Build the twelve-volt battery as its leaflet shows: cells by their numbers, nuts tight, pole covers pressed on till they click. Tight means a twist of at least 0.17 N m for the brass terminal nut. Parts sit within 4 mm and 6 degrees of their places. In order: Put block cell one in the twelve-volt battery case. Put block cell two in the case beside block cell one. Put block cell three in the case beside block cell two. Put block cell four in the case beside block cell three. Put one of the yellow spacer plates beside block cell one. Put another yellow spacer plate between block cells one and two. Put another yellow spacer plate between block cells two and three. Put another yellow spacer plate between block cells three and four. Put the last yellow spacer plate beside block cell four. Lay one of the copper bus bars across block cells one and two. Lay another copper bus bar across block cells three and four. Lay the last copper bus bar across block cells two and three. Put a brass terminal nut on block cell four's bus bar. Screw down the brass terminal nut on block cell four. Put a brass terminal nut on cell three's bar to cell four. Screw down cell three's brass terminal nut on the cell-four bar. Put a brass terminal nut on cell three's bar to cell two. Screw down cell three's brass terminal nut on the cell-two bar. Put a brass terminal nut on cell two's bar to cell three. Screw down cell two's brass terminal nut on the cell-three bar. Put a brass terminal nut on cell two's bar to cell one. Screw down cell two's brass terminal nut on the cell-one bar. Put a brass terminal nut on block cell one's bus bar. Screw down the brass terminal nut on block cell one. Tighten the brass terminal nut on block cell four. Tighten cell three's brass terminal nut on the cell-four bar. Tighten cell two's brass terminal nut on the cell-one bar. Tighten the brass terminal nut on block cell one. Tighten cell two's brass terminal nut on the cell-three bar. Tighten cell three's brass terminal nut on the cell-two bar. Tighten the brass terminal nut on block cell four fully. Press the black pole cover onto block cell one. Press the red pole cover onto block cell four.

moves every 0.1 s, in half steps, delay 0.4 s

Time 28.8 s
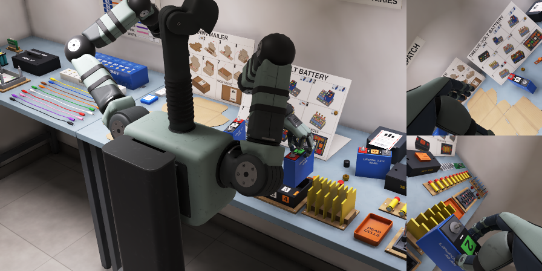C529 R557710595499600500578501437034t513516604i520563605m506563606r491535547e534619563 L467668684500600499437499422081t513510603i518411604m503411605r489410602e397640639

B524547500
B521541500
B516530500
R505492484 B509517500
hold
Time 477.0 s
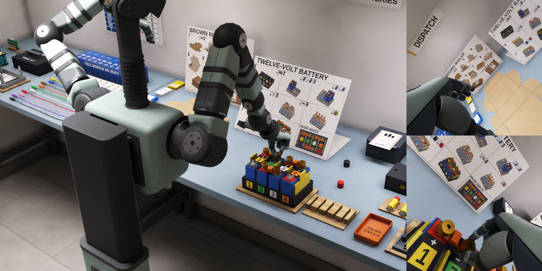C529 R546739637499600500576501565006t508527604i513553605m506538553r491536547e508625604 L434668720500600499438499422081t513510603i518411604m503411605r489410602e365640673

R502498496500468500500t500499500e532498481
R502498496500446500500t500499500i500501500
R502500498500428500500t500496500i500503500
R502500498500424500500t502493500i500505500m500499503r500499503
R502498496502432500500t504493500m500500505r500499504
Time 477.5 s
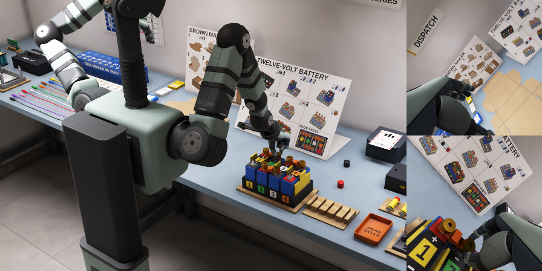C529 R546739637499600500566500575009t507525604i513556605m506538553r491536547e513625601 L434668720500600499438499422081t513510603i518411604m503411605r489410602e365640673

R500498498502460500500t504497500i500502500m500500505r500499504
Rm500500505r500499505
Rt502501500i500499500m500499504r500499504
Rm500499504r500499504
hold
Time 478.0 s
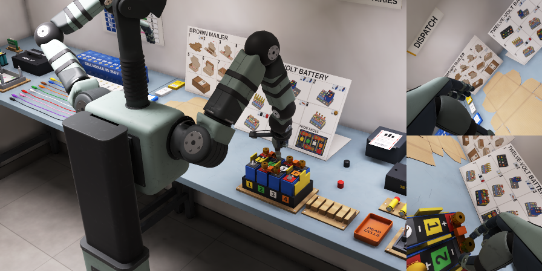C529 R546738637499600501515499599018t510518604i513560605m506538557r491535550e530627589 L435668720500600499438499422081t513510603i518411604m503411605r489410602e365640673

Rt501499500i500501500
Rt500502500i500498500
Rt500504500i500496500
R500500496
Ri500496500
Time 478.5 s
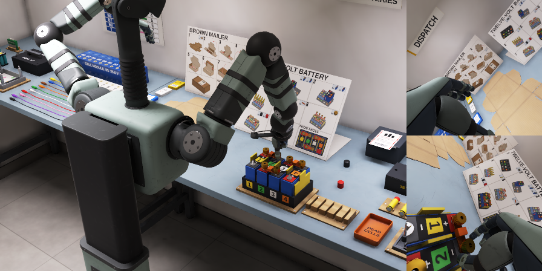C529 R546738637499600501514500599017t512519604i513560605m506536562r492534555e530627589 L434668720500600499438499422081t513510603i518411604m503411605r489410602e365640673

Rt500503500i500496500
Ri500501500
Rt500503500i500501500
Rt500499500i500499500
R500498498t501507499i501490498m500500499r500500499
Rt502514496i503482495m500500497r500500497
Rt502520493i504478492
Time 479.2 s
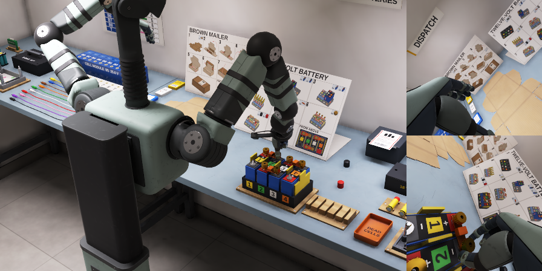C529 R546739637499600500514500599010t513524604i513557605m506537562r492534555e530627589 L434668720500600499438499422081t513510603i518411604m503411605r489410602e365640673

Rm500500497
Rt503520493i502479492m500500497r500500498
Rr500500498
Rm500500497r500500498
Rr500500498
hold
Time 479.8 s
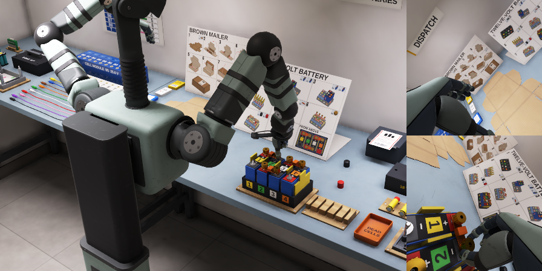C529 R546739637499600500514500599006t512526604i516553605m506537559r492534553e530627589 L434668720500600499438499422081t513510603i518411604m503411605r489410602e365640673

Rt505520492m500500498r500501498
R502498496500518500500
R502500496500544500500
R500500496500560500500m500501498r500501498e440488546
R496498498500564500500
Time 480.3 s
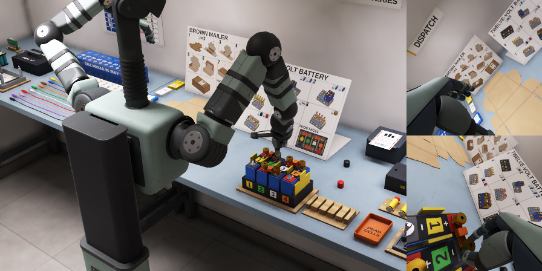C529 R546738637499600500514500599007t511526604i513553605m506537555r492534550e530627589 L434668720500600499438499422081t513510603i518411604m503411605r489410602e365640673

R496498498500564500500
R496498498500566500500t507519493r500501499
R498498498500566500500e439504540
R498498496500566500500e474506520
R500498496500550500500t510519493i503480492e493506511
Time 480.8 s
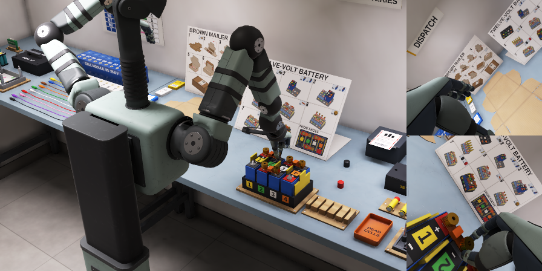C529 R546739637499600500560501580006t509527603i513553605m506538552r492536547e515625599 L434668720500600499438499422081t513510603i518411604m503411605r489410602e365640673

R502498496500524500500
hold
Rt513519493
hold
hold
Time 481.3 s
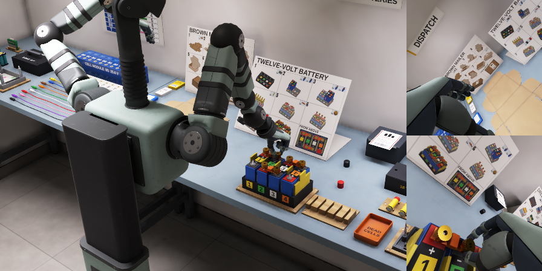C529 R546739637500600500589501545005t507527603i517552605m506538552r491536546e507626605 L434668720500600499438499422081t513510603i518411604m503411605r489410602e365640673

Rt514520492i499480491
R498498498
hold
Rt515520492i501481492
hold
hold
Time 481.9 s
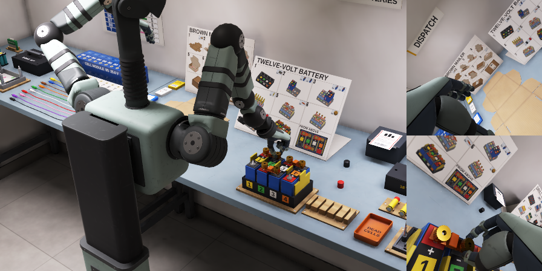C529 R546739637500600500589500545006t508526603i515552605m506538552r491536546e507626605 L434668720500600499438499422081t513510603i518411604m503411605r489410602e365640673

R498498498500500500500t510515496i500486495
R498498498500496500500t502504499i499496499
R500496498500488500500t499500500i499500500
R500496496500480500500t500499500
R500496496500466500500t500499500i500500499
R502496496500456500500i500500499
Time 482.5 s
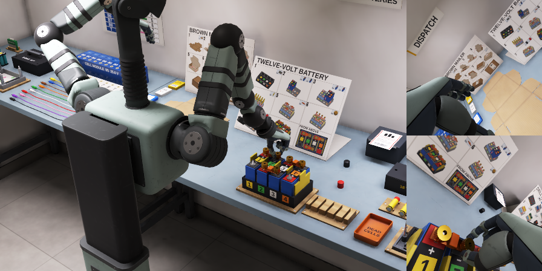C529 R546739637500600500588500547007t510526604i516553606m506538552r491536546e507626605 L434668720500600499438499422081t513510603i518411604m503411605r489410602e365640673

R502496496502468500500t500497500i501502500
Rt501494500i500505500m500499503r500499503
R500498498t502495500i498506500m500499506r500499504
Rt503496501i498503500m500498506r500499504
R500496500i498501500m499499506r500499505
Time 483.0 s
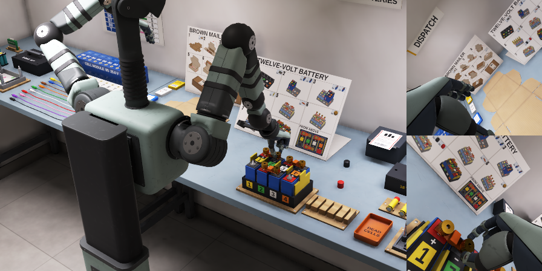C529 R546738637499600500572500570010t509524604i515556605m506538552r491536546e516624598 L434668720500600499438499422081t513510603i518411604m503411605r489410602e365640673

R500478498500498500500m499500504r500499504
R496462498500490500500t501500500i499500500m500501503r500499504
R481470510500464500500m500501502
R468486523500436500500
R465504529500420500500
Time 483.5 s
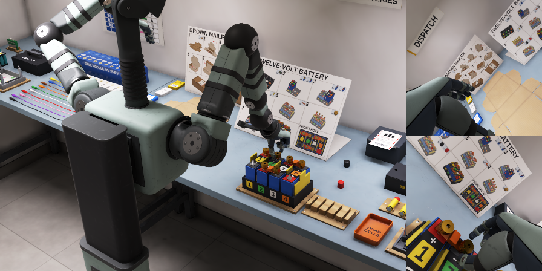C529 R546736637500600500571500571017t512518605i513560605m505536560r492535553e516623596 L434668720500600499438499422081t513510603i518411604m503411605r489410602e365640673

R467518529500422500500
R480528518500450500500
R490532505500480500500
R496522498500494500500
hold
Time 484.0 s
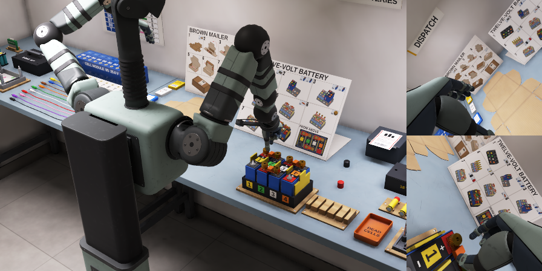C529 R539733643499600500530500595017t512518604i513561605m505537562r492534555e523622588 L434668720500600499438500422081t513510603i518411604m503411605r489410602e365640673

R500500496
hold
hold
hold
Rt500504500i500496500
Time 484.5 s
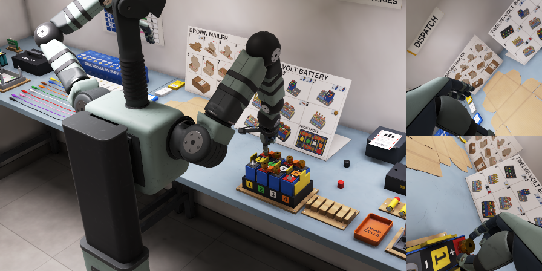C529 R537738645499600500514500599017t512518604i513561605m505537562r492534555e530627589 L434668720500600499438499422081t513510603i518411604m503411605r489410602e365640673

Rt500505500i500495500
Rt500505500i500495500
Rt500505500i500494500
Rt500504500i500495500
Rt500504500i500499500
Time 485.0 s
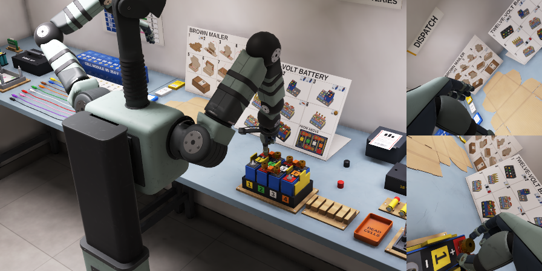C529 R537738645499600500514500599014t512521604i513558606m505537562r492534555e530627589 L434668720500600499438499422081t513510603i518411604m503411605r489410602e365640673

Rt501504499i501494498
Rt501512496i502486495m500500498r500500498
Rt502519493i503478492m500500497
Rt502521492i503478491r500500498
Ri504478491m500500497r500500498
Rt503521492r500500498
Rm500500497r500500498
Rr500500498
hold
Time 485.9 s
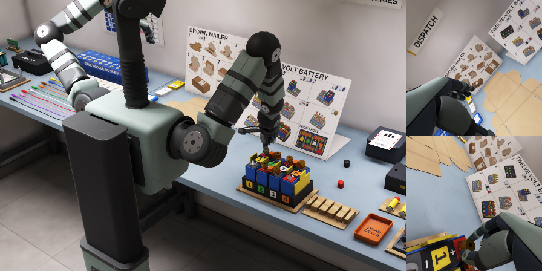C529 R537738645499600500514500599006t512526604i513553605m505537560r492534553e530627590 L434668720500600499438499422081t513510603i518411604m503411605r489410602e365640673

Rm500500498r500500498
R500498498500514500500
R500498498500540500500
R498498498500558500500t503520492m500500498r500501498
R498498498500564500500
R500498498500564500500t507520493m500501498
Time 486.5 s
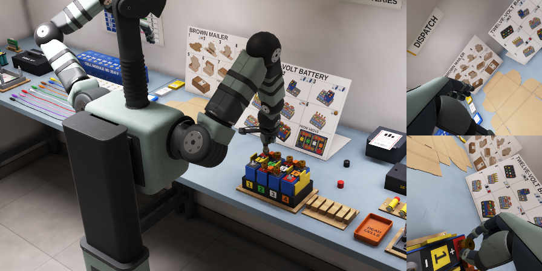C529 R537738645499600500515500599006t513526604i516553605m505537556r492534550e529627590 L434668720500600499438499422081t513510603i518411604m503411605r489410602e365640673

R500498498502564500500t510520493r500501499
R500500496502566500500e438508544
R502498496500568500500t512521492e463514534
R505498493500552500500e486512521
R505498493500526500500
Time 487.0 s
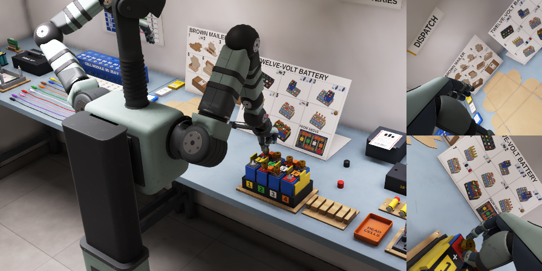C529 R537739645499600499563501578006t507526604i517552605m505537553r492535547e511625602 L434668720500600499438499422081t513510603i518411604m503411605r489410602e365640673

Rt502516493i500482492
R505500486t495511496i500484493
hold
Rt495503499i501489495m500500501r500500501
Rt494493502i499498498m500499504r500499504
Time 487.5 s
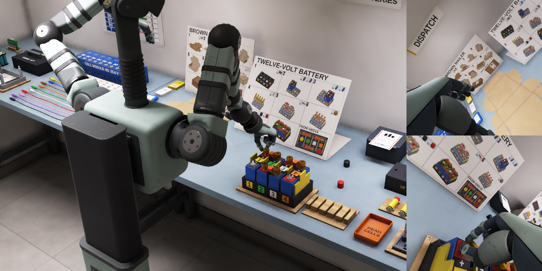C529 R537738646500600500589500545000t520540599i516545603m505538553r492536547e505627607 L434668721500600499438499422081t513510603i518411604m503411605r489410602e365640673

Rt492481505i497510501m500499507
Rt492477505i498514501m500501506r500497506
Rt491476505i497515501m500500506r500499506
Rt489478503i498509501m500499503
Rt490484501i500503501m500499503
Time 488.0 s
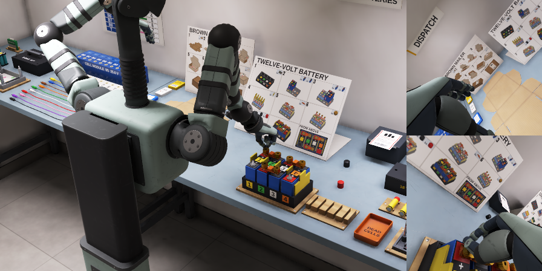C529 R537738646500600501589500545000t520541599i515546604m505537555r492535549e505627607 L434668720500600499438499422081t513510603i518411604m503411605r489410602e365640673

R500500498t498496500i500499500
R498500500500498500500t501503500
R498500500500494500500t503506500
R500498498500488500500
R502498496500480500500
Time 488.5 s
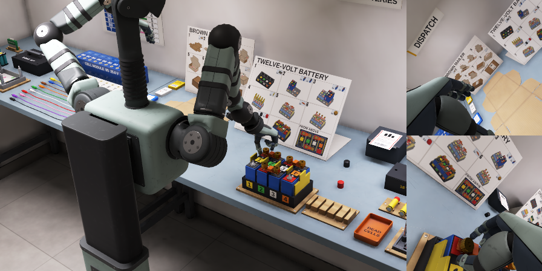C529 R537738644500600500589500545023t510513604i513561605m505536562r492534556e506627607 L434668719500600499438500422081t513510603i518411604m503411605r489410602e365640673

R502498496500460502500
R502500496500436502500
R502500496500420500500e571496447
R502500498502414500500e553502461
R500496498502422500500
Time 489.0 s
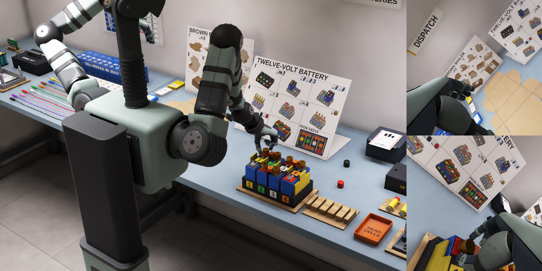C529 R537738644500600499585500553017t513519604i513560605m505536563r492534556e507626606 L434668720500600499438499422081t513510603i518411604m503411605r489410602e365640673

R498496498502452500500e534508479
hold
hold
hold
Rt500501500i500499500
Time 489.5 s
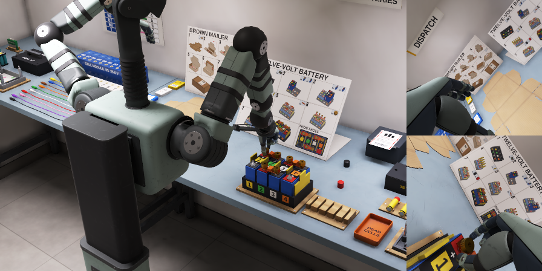C529 R537738645499600500529500596017t513519604i513560605m505536563r492534556e524626593 L434668720500600499438499422081t513510603i518411604m503411605r489410602e365640673

Rt500504500i500496500
R502502496
Rt500504500i500496500
Rt500504500i500496500
R500498498t500504500i500496500
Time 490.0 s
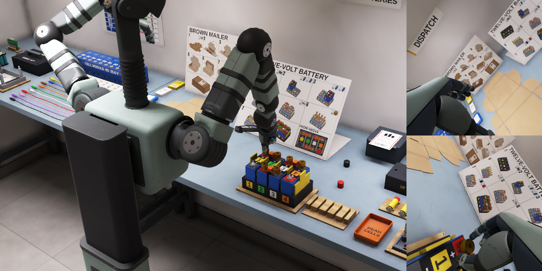C529 R537738645499600500526500597016t513519604i513560605m505536563r492534556e524626594 L434668720500600499438499422081t513510603i518411604m503411605r489410602e365640673

Rt500504500i500496500
R500498498500504500500t500504499i501496499m500500499
R500498498500526500500t501512496i502488496m500500498r500500498
R500500496500552500500t502520493i503481493m500500497
R498498498500564498500t503520492i503480492r500500497
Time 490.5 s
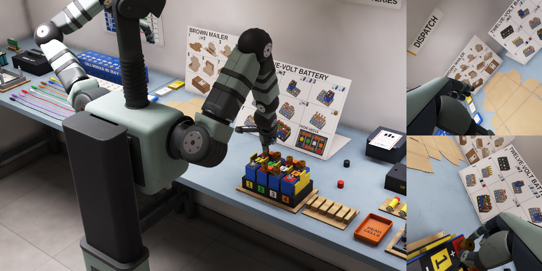C529 R537739644499600500526500597009t513524605i513555605m505537563r492534556e525626594 L434668720500600499438499422081t513510603i518411604m503411605r489410602e365640673

R498498498500566498500t504521492i503479492m500500497
R496498498500566500500r500500498e443508537
R498498498500562500500t507520493m500500497r500500498e482510522
R498498498502540500500r500500498
R498498498502516500500t511520493m500500497r500500498
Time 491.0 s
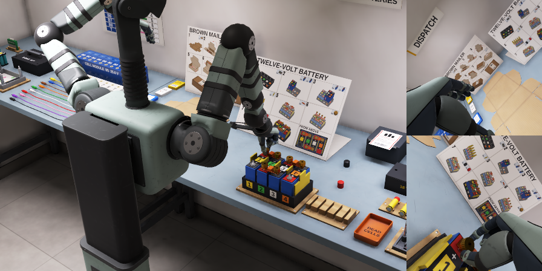C529 R537739644500600499560501580006t510526604i513553605m505537560r492534553e514625600 L434668720500600499438499422081t513510603i518411604m503411605r489410602e365640673

hold
Rt512520493i503482493m500500498r500500498
Rt509516495i502486495
R496498500500496502500t503505499i501495499m500500501r500501500
R496498500500490502500t500499500i500500499r500500501
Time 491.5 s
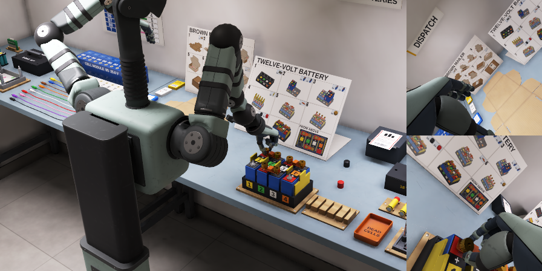C529 R538739644501600500584499554005t507527603i513552605m506537556r492534550e506626606 L434668720500600499438499422081t513510603i518411604m503411605r489410602e365640673

R496498498500482502500i500501500
R498498498500472502500t501500500
R500498498500450502500t501499500i500499500
R500500498500428500500t501497500i500501500e572498451
R502500496500416500500t502494500i500504500m500500502r500500502e570504451
R502498496500412500500t504494501i500506500m500499503r500500504
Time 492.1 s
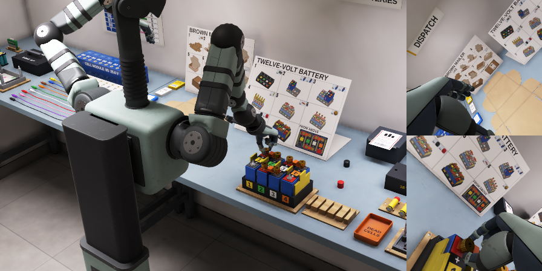C529 R537739644500600500580500560008t506525604i513555605m506537556r492534550e508626605 L434668720500600499438499422081t513510603i518411604m503411605r489410602e365640673

R500498498502422500500t504496501m500499503r500500504
R500498498502456500500t504499501i500501500m500500504r500500503
Rr500500502
R498498498500498500500m500501503
Rt501500500
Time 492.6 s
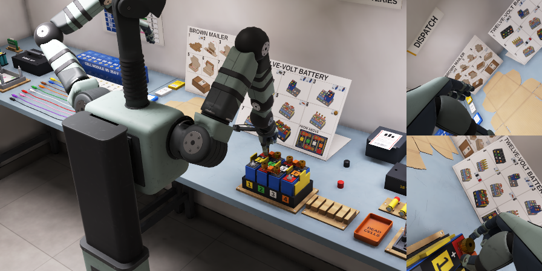C529 R537738644499600499528501596015t508520604i513559605m506536558r492534552e525626593 L434668720500600499438499422081t513510603i518411604m503411605r489410602e365640673

hold
hold
hold
R502502496
hold
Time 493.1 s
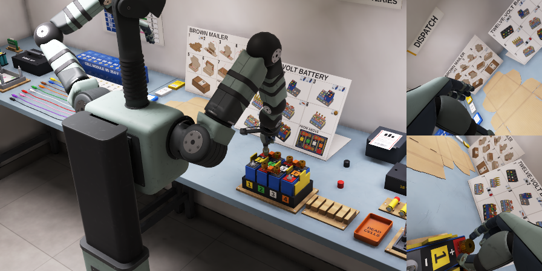C529 R536738645499600500509500600017t512519605i513560605m506537562r492534555e530628589 L434668720500600499438499422081t513510603i518411604m503411605r489410602e365640673

hold
Rt500502500
Rt500505500i500496500
Rt500506500i500495500
Rt500506500i500495500
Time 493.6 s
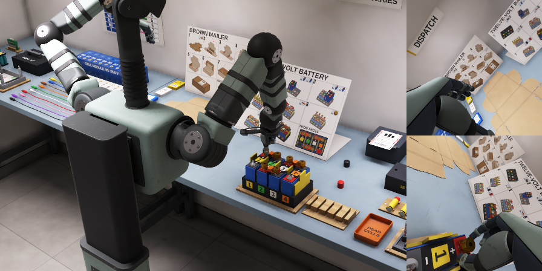C529 R537739644499600500509500600017t512519605i513560605m506537562r492534555e531628589 L434668720500600499438499422081t513510603i518411604m503411605r489410602e365640673

Rt500505500i500495500
Rt500505500i500495500
Rt501505498i501495498
Rt501513495i502487495m500500498r500500498
Rt502521492i504480492m500500497
Rt502521492i504479492r500500497
Rm500500497
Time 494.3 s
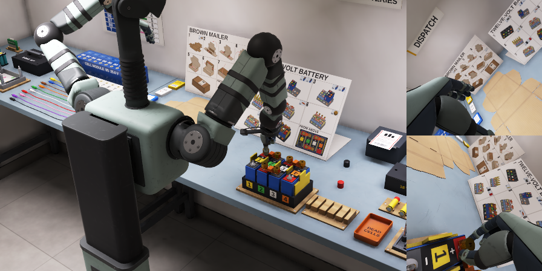C529 R537739644499600500509500600008t513525605i513555605m506537562r492534555e531628589 L434668720500600499438499422081t513510603i518411604m503411605r489410602e365640673

Rm500500497r500500498
R498498498r500500498
Rm500500497r500500498
hold
R498498498500516500500m500500498r500500498
R498498498500540500500t501521492m500500498r500501498
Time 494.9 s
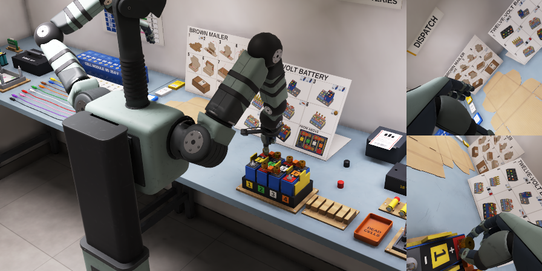C529 R537739644499600500509500600006t514527604i517554605m506537557r492534551e531628589 L434668720500600499438499422081t513510603i518411604m503411605r489410602e365640673

R496498498500554500500
R496498498500560500500t504521492m500501498r500501498
R498498498500560500500
R500498498500558500500t509520492r500501499
R500498498500542498500
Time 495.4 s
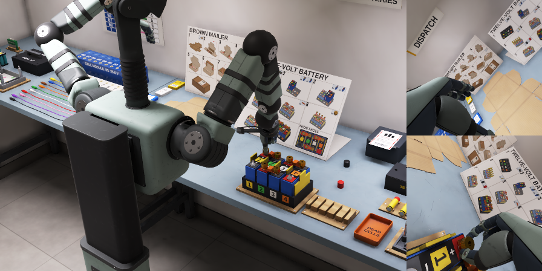C529 R537739644499600500533500594005t511527604i518553605m506537554r492535549e524626594 L434668720500600499438499422081t513510603i518411604m503411605r489410602e365640673

Rt512520492
R502498498500506500500t514520492i498480491
hold
Rt515521492
R502498496500500500500
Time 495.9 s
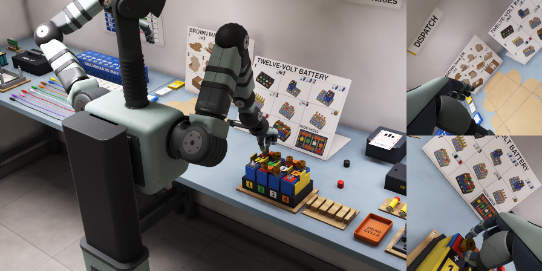C529 R537739644500600500568500573004t507528603i519552605m506538553r492536547e509625603 L434668720500600499438499422081t513510603i518411604m503411605r489410602e365640673

Rt516522491i500481492
R500498496500500500500t511515495i499487495
R500498496500496500500t502504499i499497499
R498498498500490500500t498500500i498500500
R500498498500482500500t499499500i499500500
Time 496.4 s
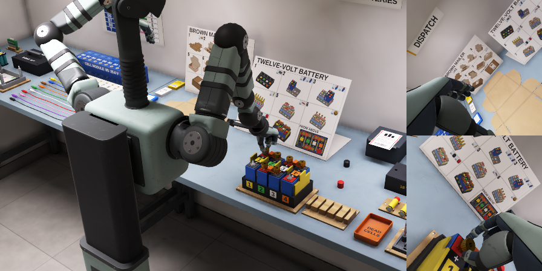C529 R537739644500600500568500573006t509527604i518552605m506538553r492536547e510625603 L434668720500600499438499422081t513510603i518411604m503411605r489410602e365640673

R502498496500470500500t500499500i500501500e534500481
R502498496500446500500t501499500e559504464
R502498496500430500500t501496500i501503500
R504500496502444500500t502494500i499506500m500499503r500499503
R502500498502468500500t503495500i498507500m500500505r500499504
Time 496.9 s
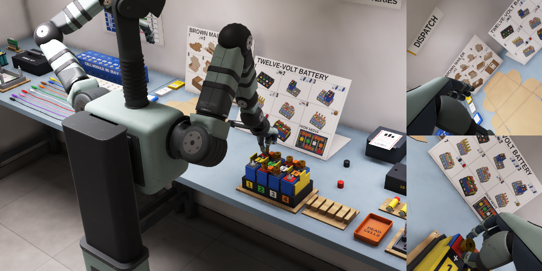C529 R537739644500600500557501582009t507525604i517555605m506538553r492536547e514625600 L434668720500600499438499422081t513510603i518411604m503411605r489410602e365640673

R498498498500486500500t504496500i497504500m500500505r500499504
Rt503499500i497501500m500500505r500499505
Ri498498500m499499504r500499504
Rm499499504
Rt501502501i499499500r500500502
